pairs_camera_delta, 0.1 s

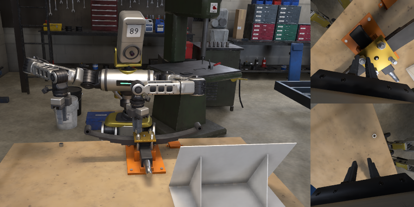R -434 77 1367, -4 94 33, 13 -32 94, 30. L -87 125 1401, -3 94 34, 69 26 -67, 18. Base. Camera 720, 3 -94 -33

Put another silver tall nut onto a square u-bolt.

R: position x=+0 y=+0 z=+0 | L: position x=-1 y=+2 z=+0 rotation rx=-1.4 ry=+29.1 rz=+10.6 grip=-18 | base forward=+0 left=+0 turn_left=+0.0
